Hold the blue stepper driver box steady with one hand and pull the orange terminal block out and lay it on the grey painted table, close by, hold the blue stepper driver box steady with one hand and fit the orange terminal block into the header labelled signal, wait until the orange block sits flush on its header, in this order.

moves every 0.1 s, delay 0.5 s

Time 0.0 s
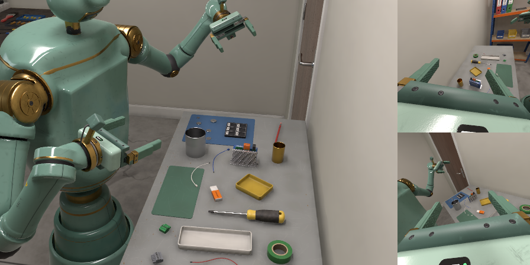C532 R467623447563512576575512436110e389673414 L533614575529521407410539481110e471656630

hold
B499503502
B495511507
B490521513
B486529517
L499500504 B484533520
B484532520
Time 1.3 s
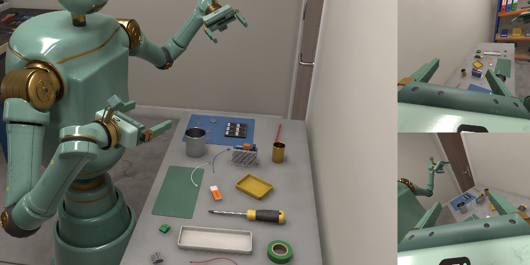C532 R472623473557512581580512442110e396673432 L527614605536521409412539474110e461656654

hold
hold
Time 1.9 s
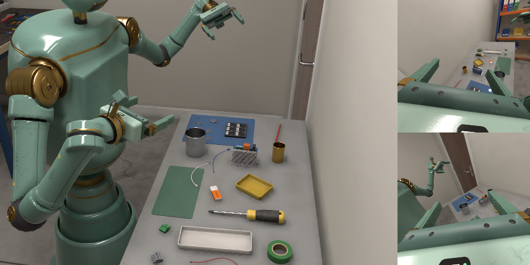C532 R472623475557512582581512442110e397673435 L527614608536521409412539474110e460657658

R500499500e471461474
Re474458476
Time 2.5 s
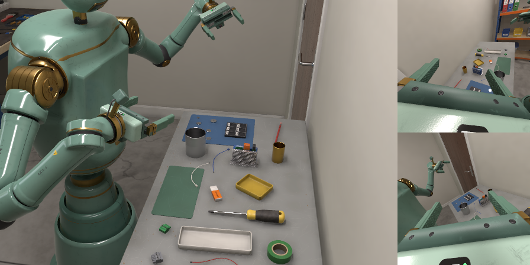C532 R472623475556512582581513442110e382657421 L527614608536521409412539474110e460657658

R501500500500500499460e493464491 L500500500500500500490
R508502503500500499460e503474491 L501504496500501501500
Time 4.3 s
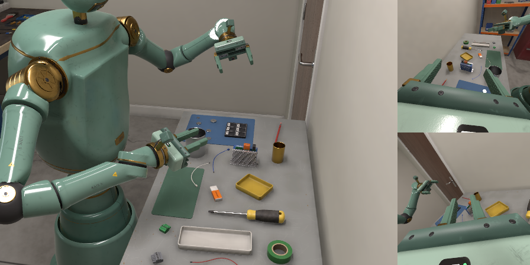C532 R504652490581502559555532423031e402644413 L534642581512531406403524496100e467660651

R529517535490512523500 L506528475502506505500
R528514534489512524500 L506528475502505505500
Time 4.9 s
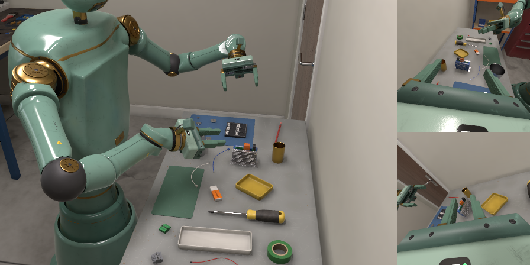C532 R519662504587531538526535410031e437632421 L537656568499535406402516507100e474662643

R516507525492511525500 L504527475501504504500
R511506524492509523500 L503525476501504504500
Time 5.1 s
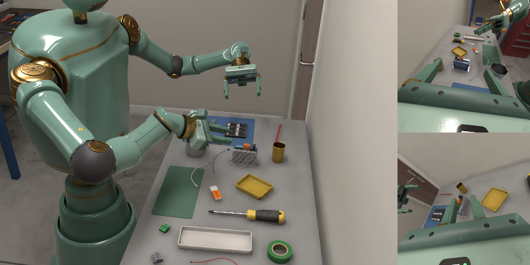C532 R527665512582552524509529405031e451626431 L539663561492536407401511512100e477663639

R505505521492508519500 L501521479501504503500
R501504517494506515500 L499515484501503502500
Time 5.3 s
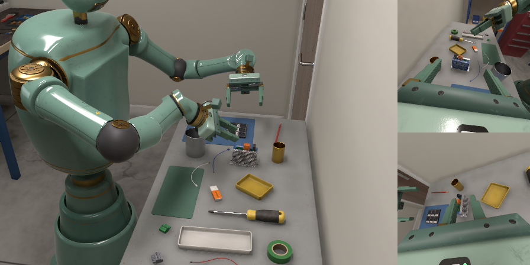C532 R531666516575564516500525403031e461619442 L540667557488537408402508515100e480664634

R498503513495504511500 L499511488501502502500
R498501508497502507500 L500507492
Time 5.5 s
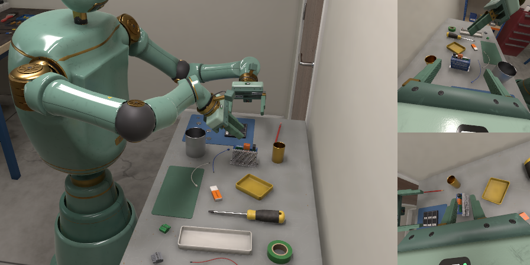C532 R535668522561579503486515402031e467614454 L541675551483537409402504520100e483664630

R498500505498501504500 L500504495
R499500502499501502500 L499502497
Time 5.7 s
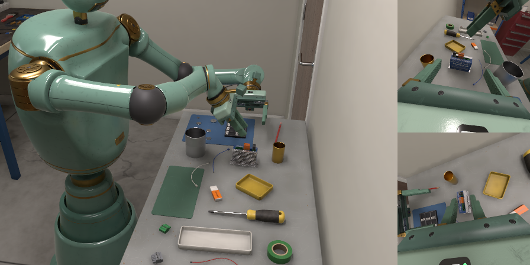C532 R536670526550586495479507403031e471611465 L541679546479537409403502523100e485664625

R499500501499500501500 L499501499
hold
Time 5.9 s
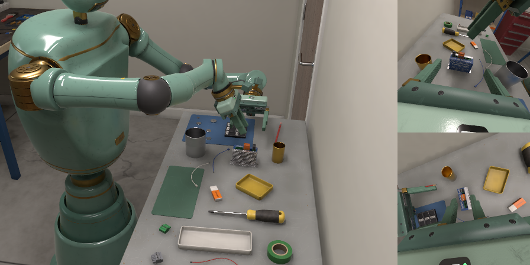C532 R536670529544589491476502403031e472610472 L541681544477537410403500524100e487664623

hold
hold
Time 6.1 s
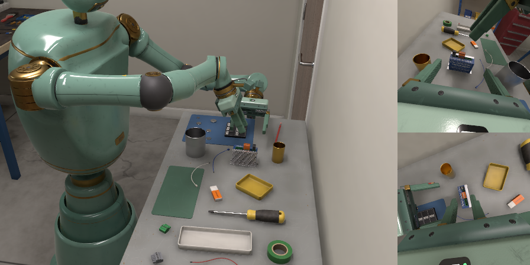C532 R536670529542590490476501403031e473610475 L541682543478537410403500524100e487664622

hold
hold
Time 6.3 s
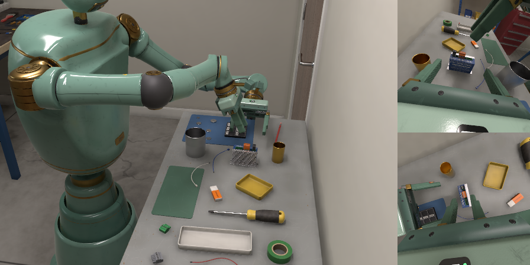C532 R536670530541591489476500403031e473610476 L541682543478537410403500524100e487665622

R499499500 L499499500
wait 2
L499499500500501500500
hold
R500501500500500500497 L499501498
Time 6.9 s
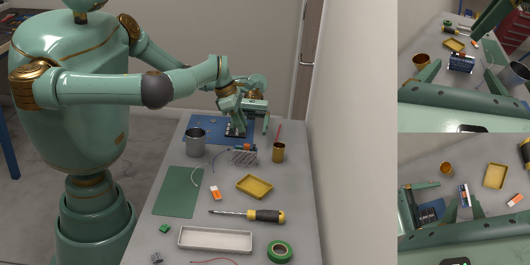C532 R536670530541591489476500403031e473610476 L541682543478537410403500524100e487665622

R501504500 L499507494
R503508500 L498513488
R505512499 L497519482
R505514498 L496521479
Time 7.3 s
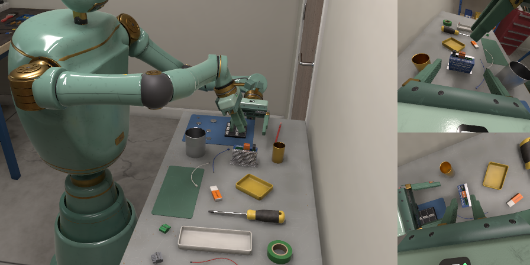C532 R536670530541591489476500403031e473610476 L541682543477537410403500525100e487664622

R505515498 L494521477
R505514499 L494518478500499500494
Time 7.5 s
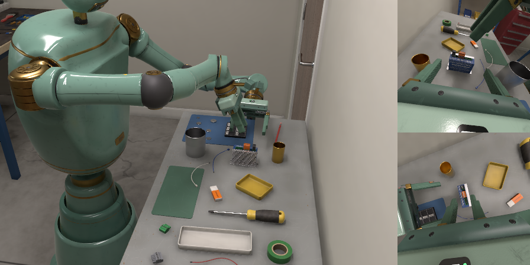C532 R536671530541591489476500403028e473611476 L541683542477537410403500525100e487665621

R504511499 L495513480
R503508499 L496508484
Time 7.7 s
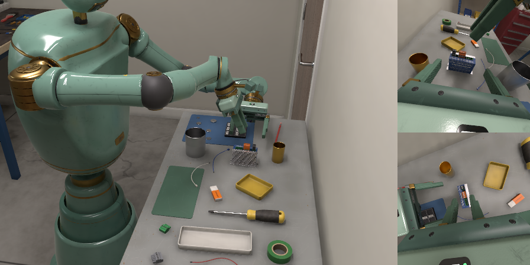C532 R537673530541591489476500403028e473613477 L540685540477537410403500525100e487666618

R502505499 L497504489
R501503500 L498502494e498503493
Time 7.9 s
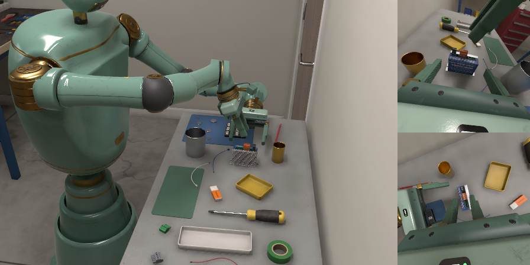C532 R538677529541591489476500403028e473615477 L539691534477537410403500525100e487667615

L499501498
L499500499
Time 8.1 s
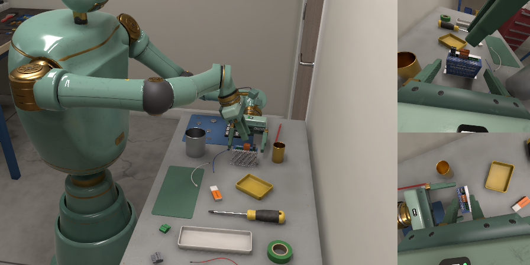C532 R539679529541591489476500403028e473617478 L538694530477537410403500525094e486669612

hold
L499499500500500500460
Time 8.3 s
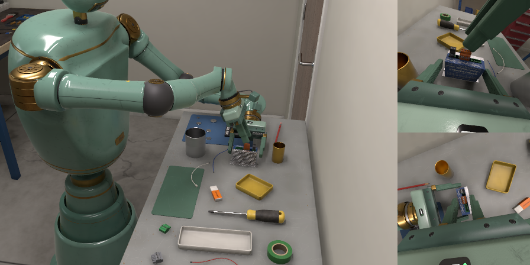C532 R540681529541591489476500403028e473618478 L538695527477537410403500525094e486669610

L499499500500500500460
L500499500500500500460
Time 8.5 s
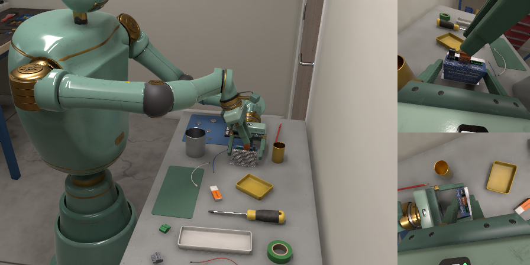C532 R540681529541591489476500403028e473618479 L538696526477537410403500524094e485670609

L500499500500500500490
L500500500500500500490
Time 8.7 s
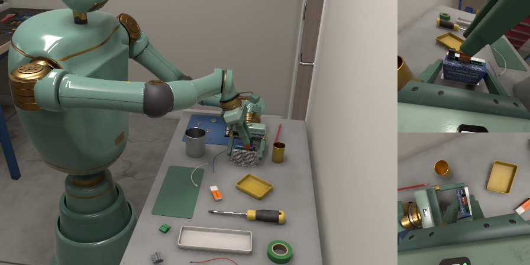C532 R540681529541591490476500403028e473618479 L538696526477537410403500524094e485670609

L499503500500500500490
L499506500501500500500
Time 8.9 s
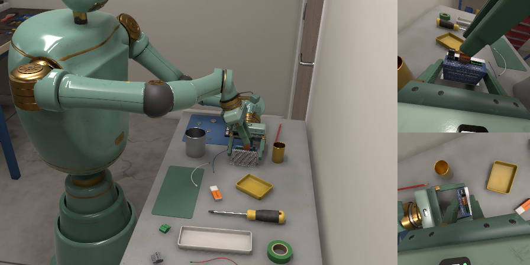C532 R540681529541591490476500403028e473618479 L537696526477537410403500524079e485670609

L499509500502500500500
L499510500
L499511501502500499500
hold
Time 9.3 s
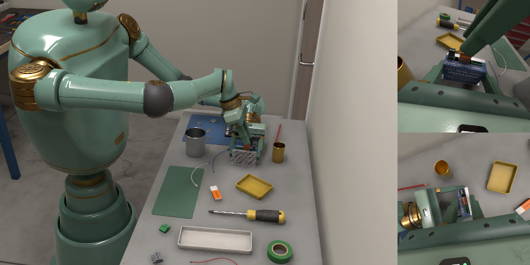C532 R540681529541591490476500403028e473618479 L538696526477537410403500524080e485670609

hold
L499509500
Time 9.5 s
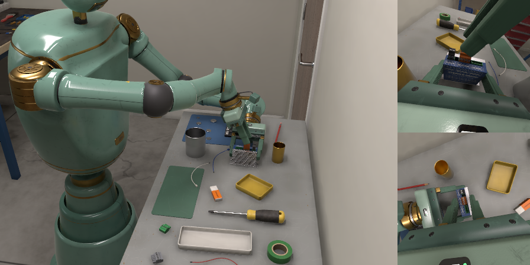C532 R540681529541590490476500403028e473618479 L538696526477537410403500524080e486669608

hold
hold
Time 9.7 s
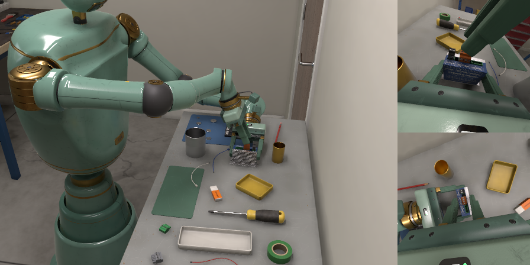C532 R540681529541590490476500403028e473618479 L538696526477537410403500524080e486669608

R502500500
hold
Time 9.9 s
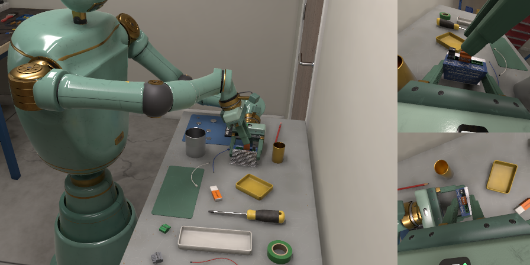C532 R540681529541591490476500403028e473618479 L538696526478537410403500524080e486669608

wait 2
R501508500500499500493
R502515500
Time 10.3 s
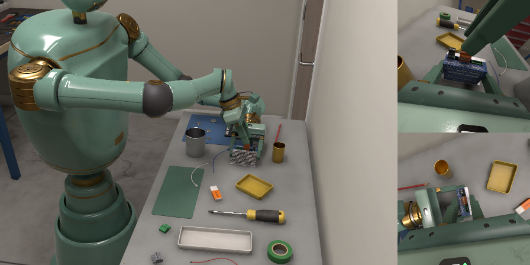C532 R540681529541590489476500403028e473618479 L538696526478537410403500524080e486669608

R501517500
R501513500
R501509499
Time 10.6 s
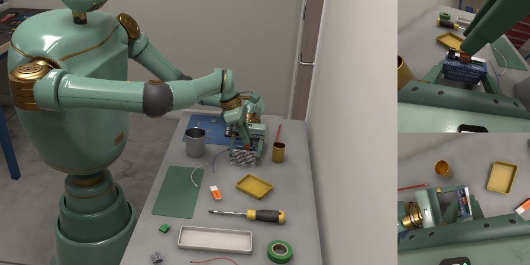C532 R540681529541591490476500403028e473618479 L538696526478537410403500524080e486669608

R501504499
hold
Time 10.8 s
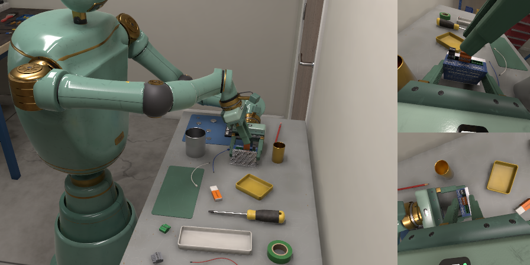C532 R540683529541591490476500403021e473620479 L538696526478537410403500524080e486669608

hold
R500500500500500500480
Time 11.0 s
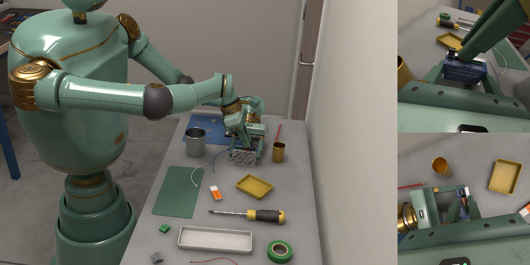C532 R540686529541591490477500403021e473622480 L538696526478537410403500524080e486669608

hold
hold
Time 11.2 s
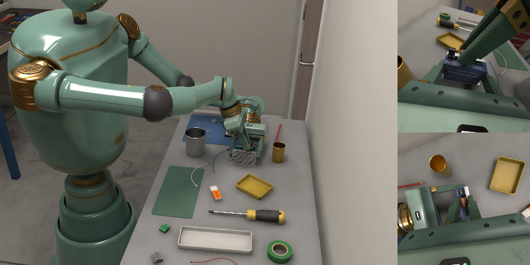C532 R541688529541590490477500403021e473622480 L538696526478537410403500524080e486669608

hold
hold
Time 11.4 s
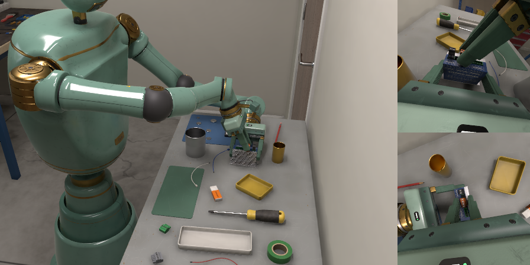C532 R541688529541590490477500403021e473622480 L538696526478537410403500524080e486669608

hold
R501498499 L500511501
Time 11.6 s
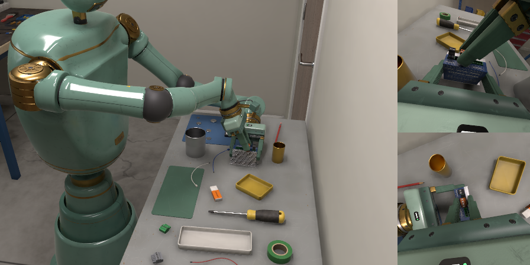C532 R540688529541590490477500403012e473622480 L537696526477537410403500524080e486669608

R501495499 L500514501
R501492499 L500515501
R501489500e501490500
R500486500 L499511501
R500485500
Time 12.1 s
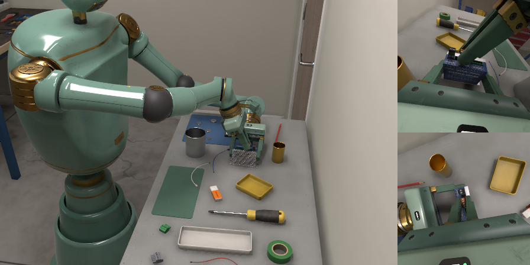C532 R540688529542590490477500403012e473622480 L537696526477537410403500525080e486669608

R499487500
R500493500
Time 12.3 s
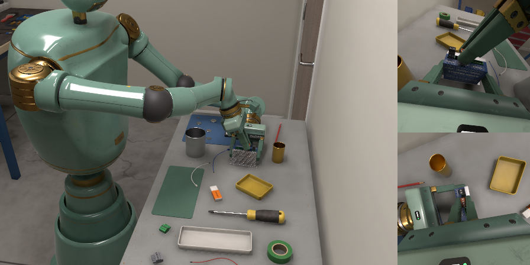C532 R541688529541591490477500403012e473622480 L538697526477537410403500525080e486669608

hold
hold
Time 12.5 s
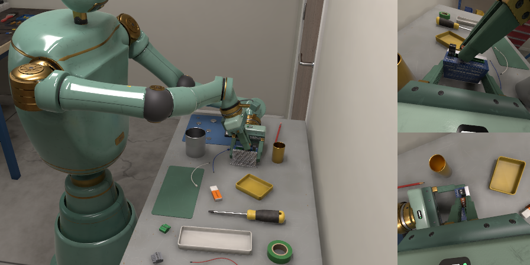C532 R541686529541591490477500403012e473620480 L538698526477537410403500525080e486669608

hold
hold
